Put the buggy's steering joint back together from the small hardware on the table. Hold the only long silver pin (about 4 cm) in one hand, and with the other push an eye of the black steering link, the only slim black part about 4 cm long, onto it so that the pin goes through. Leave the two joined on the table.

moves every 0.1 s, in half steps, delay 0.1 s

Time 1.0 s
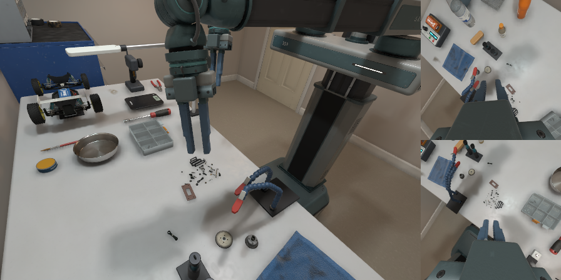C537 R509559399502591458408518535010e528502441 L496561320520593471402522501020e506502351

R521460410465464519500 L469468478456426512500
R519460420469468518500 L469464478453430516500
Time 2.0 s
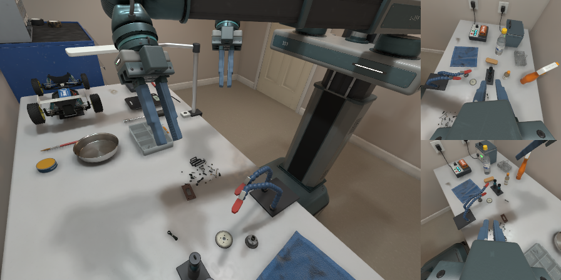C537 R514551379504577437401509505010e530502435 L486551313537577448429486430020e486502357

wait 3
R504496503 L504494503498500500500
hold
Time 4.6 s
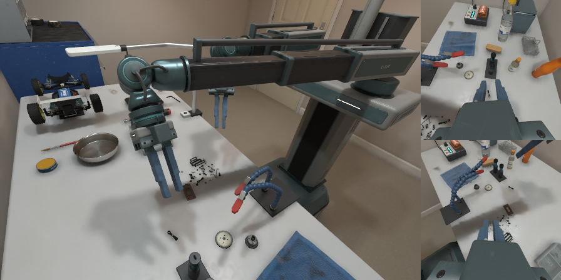C537 R514588380504579438401509506010e531538435 L486588313536578448430486430020e487538357

R500548500e500544498 L500548500e498544498
R502548500e500544498 L500548500e498544498
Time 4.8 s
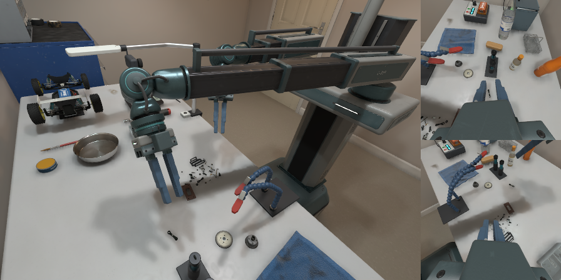C537 R514593380504579438401509506010e531543435 L486593313536578448430486430020e487543357

R502548500e502544498 L502548500e498544498
R502546500e500544500 L502546502e500544500
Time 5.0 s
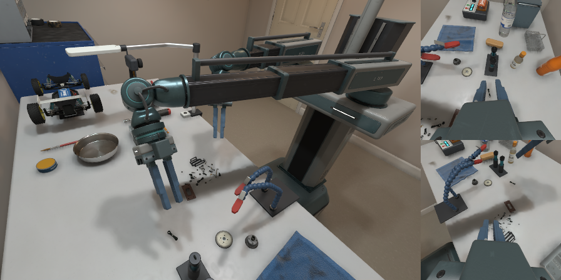C537 R514598380504579438401509506010e531548435 L486598313536578448430486430020e487548356

R502548500e500544500 L502548500e500544498
R502548502e500544498 L502548500e500544498
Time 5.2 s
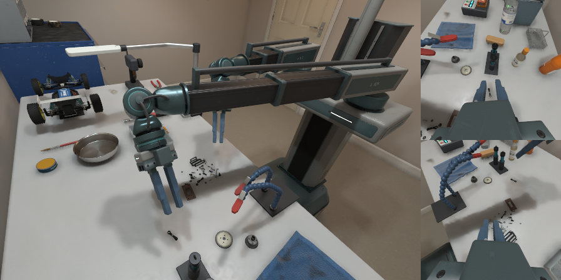C537 R514603379504578438401509506010e531553435 L486602313536578448430486430020e487553357

R502548502e500544500 L502548500e500544498
R500548500e500544498 L502548502e498544498
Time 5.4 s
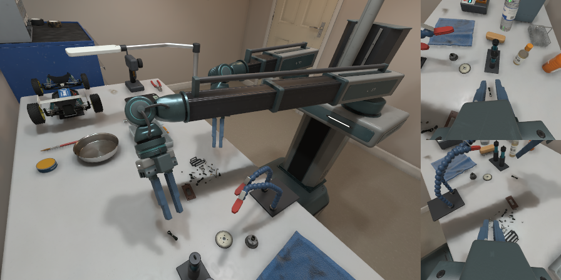C537 R514608380504579438401509506010e531558435 L486607313536578448430486430020e487558356

R500548500e500544498 L500548502e498544500
R502546500e502544500 L500546500e498544500
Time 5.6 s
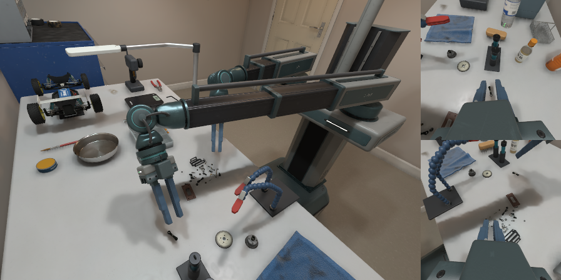C537 R514613379504579438401509506010e531563434 L486613313536578448430486430020e487563357

R502544502e502544502 L502544500e498544500
R502540502496500501500e501544504 L502540502e498544502
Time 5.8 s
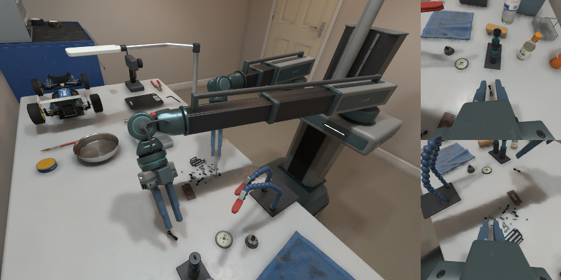C537 R514618380504578438401509505010e531568435 L486617313536577448430486430020e487568357

R502534500e501542504 L502534502e495542503
R502524500e500530502 L502524500e496530501
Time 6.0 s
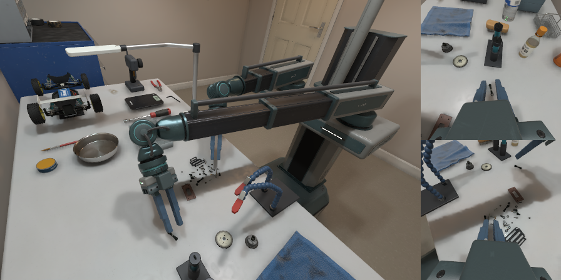C537 R514622380503577437401509505010e531573435 L486622313537577447429486431020e486573357

R500512500e498516500 L502512500e498516498
hold
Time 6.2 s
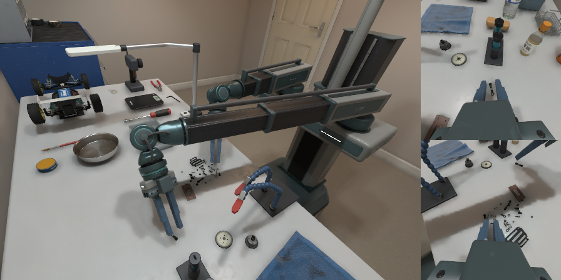C537 R514624379503577437401509505010e531575436 L486624313537576447429486431020e486575357

hold
hold
hold
